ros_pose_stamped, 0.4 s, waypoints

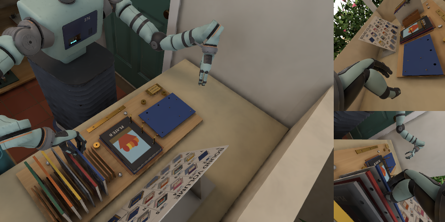R 522 -390 160, 38 1 -93, 12 99 6, 1, tips 13 33 104, 19 46 105, 4 47 105. L 659 175 167, 0 0 -100, -53 85 0, 39, tips 12 -14 104, 18 -65 105, 4 -65 106. Base. Camera 910 -555 858, -29 55 -78, 81 58 10
right_pose: {position: {x: 0.5217, y: -0.3902, z: 0.1600}, orientation: {x: 0.064, y: 0.979, z: 0.020, w: 0.191}}
right_gripper: {position: 0.0012}
right_thumb: {thumb_x: 0.0128, thumb_y: 0.0326, thumb_z: 0.1040}
right_index: {index_x: 0.0192, index_y: 0.0460, index_z: 0.1050}
right_middle: {middle_x: 0.0039, middle_y: 0.0467, middle_z: 0.1054}
left_pose: {position: {x: 0.6595, y: 0.1749, z: 0.1671}, orientation: {x: -0.274, y: 0.962, z: 0.001, w: 0.001}}
left_gripper: {position: 0.0393}
left_thumb: {thumb_x: 0.0123, thumb_y: -0.0136, thumb_z: 0.1040}
left_index: {index_x: 0.0177, index_y: -0.0655, index_z: 0.1052}
left_middle: {middle_x: 0.0036, middle_y: -0.0655, middle_z: 0.1056}
base: {forward: 0.0000, left: 0.0000, turn_left: 0.000}

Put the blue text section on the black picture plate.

right_pose: {position: {x: 0.5232, y: -0.3753, z: 0.2228}, orientation: {x: 0.053, y: 0.980, z: -0.025, w: 0.188}}
right_gripper: {position: 0.0000}
right_thumb: {thumb_x: 0.0164, thumb_y: 0.0602, thumb_z: 0.0897}
right_index: {index_x: 0.0160, index_y: 0.0292, index_z: 0.0968}
right_middle: {middle_x: 0.0044, middle_y: 0.0370, middle_z: 0.1007}
left_pose: {position: {x: 0.6593, y: 0.1753, z: 0.1674}, orientation: {x: -0.274, y: 0.962, z: 0.001, w: 0.001}}
left_thumb: {thumb_x: 0.0124, thumb_y: -0.0134, thumb_z: 0.1040}
left_index: {index_x: 0.0177, index_y: -0.0657, index_z: 0.1052}
left_middle: {middle_x: 0.0036, middle_y: -0.0657, middle_z: 0.1056}
base: {forward: 0.0000, left: -0.0001, turn_left: 0.000}
